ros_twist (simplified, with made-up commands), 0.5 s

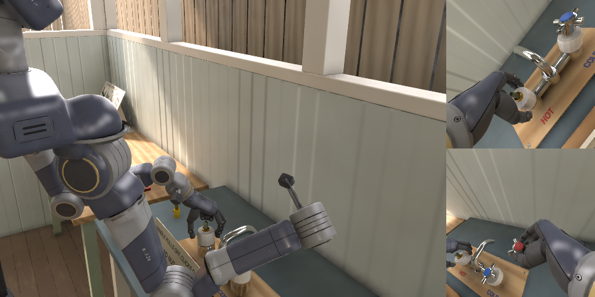R 480 -347 221, 8 71 -70, 99 -11 0, 12, tips 15 28 124, 15 64 125, 6 45 62, -10 43 55, -22 42 51. L 468 -48 83, 0 1 -100, -83 55 1, 58, tips 16 -9 125, 24 -83 125, 6 -83 125, -10 -41 60, -22 -40 54. Base. Camera -198 -841 740, 64 69 -35, 73 -68 0

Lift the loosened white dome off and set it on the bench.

right_twist: {linear: {x: 0.000, y: 0.000, z: 0.000}, angular: {x: 0.00, y: 0.00, z: 0.00}}
right_gripper: {position: 0.000}
right_thumb: {thumb_x: 0.000, thumb_y: 0.000, thumb_z: 0.000}
right_index: {index_x: 0.000, index_y: 0.000, index_z: 0.000}
right_middle: {middle_x: 0.000, middle_y: 0.000, middle_z: 0.000}
right_ring: {ring_x: 0.000, ring_y: 0.000, ring_z: 0.000}
right_little: {little_x: 0.000, little_y: 0.000, little_z: 0.000}
left_twist: {linear: {x: -0.001, y: 0.000, z: 0.000}, angular: {x: 0.00, y: 0.01, z: -1.95}}
left_gripper: {position: 0.057}
left_thumb: {thumb_x: -0.001, thumb_y: -0.002, thumb_z: 0.000}
left_index: {index_x: 0.000, index_y: 0.000, index_z: 0.000}
left_middle: {middle_x: 0.000, middle_y: 0.000, middle_z: 0.000}
left_ring: {ring_x: 0.000, ring_y: -0.001, ring_z: 0.010}
left_little: {little_x: 0.001, little_y: 0.001, little_z: 0.011}
cmd_vel: {linear: {x: 0.000, y: 0.000}, angular: {z: 0.000}}
